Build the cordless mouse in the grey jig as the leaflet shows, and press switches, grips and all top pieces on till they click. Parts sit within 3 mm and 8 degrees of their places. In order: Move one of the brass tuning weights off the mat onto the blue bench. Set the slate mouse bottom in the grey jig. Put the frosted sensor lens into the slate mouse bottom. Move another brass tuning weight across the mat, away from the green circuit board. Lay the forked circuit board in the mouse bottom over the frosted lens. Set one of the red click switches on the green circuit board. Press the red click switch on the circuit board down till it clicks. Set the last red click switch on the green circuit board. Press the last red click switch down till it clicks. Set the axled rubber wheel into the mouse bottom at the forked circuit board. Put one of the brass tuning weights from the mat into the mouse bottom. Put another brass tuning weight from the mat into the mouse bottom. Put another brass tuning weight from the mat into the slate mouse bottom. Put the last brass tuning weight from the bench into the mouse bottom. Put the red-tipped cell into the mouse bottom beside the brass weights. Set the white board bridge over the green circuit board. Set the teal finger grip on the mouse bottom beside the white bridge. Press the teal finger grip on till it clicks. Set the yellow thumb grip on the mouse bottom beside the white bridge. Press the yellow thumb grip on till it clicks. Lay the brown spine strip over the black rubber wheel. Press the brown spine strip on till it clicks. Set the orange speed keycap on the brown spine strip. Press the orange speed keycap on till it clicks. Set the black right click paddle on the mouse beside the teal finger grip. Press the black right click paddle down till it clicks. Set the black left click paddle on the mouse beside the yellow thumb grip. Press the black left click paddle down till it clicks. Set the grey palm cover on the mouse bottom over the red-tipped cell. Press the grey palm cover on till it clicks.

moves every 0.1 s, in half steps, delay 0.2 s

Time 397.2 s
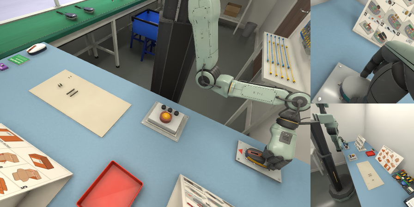C550 R639639305513599492452499412030t519521648i519587650m508554576r486551567e577603391

Rt500499500i500501500
hold
Rt500499500i500501500
Rt500499500i500501500
Rt500495500i500505500m500500501r500500501
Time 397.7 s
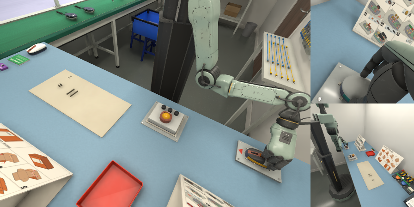C550 R639639305513599492452499412033t519520649i519589650m508554576r486551567e577603391

Rt500493500i500509500m500499506r500498506
Rt500495500m500498509r500497508
Rt500498500m500498509r500497508
Rm500500507r500499506
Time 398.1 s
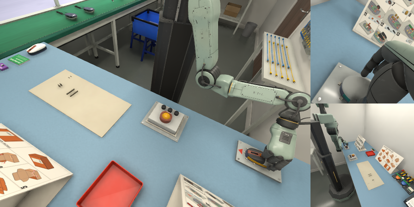C550 R639639305513599492452499412039t519515649i519594650m508554578r486551569e577603391

Rr500500504
Rm500501503
R500496500r500500502
R500484500m500500501r500500501
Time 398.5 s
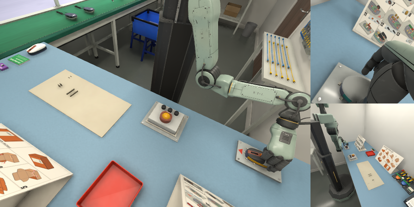C550 R639639305513599492452499412043t519513649i520598650m508552588r486548578e577603391

R500466500
R506466510501500502500
R519480527505500507500
R529490536505498509500
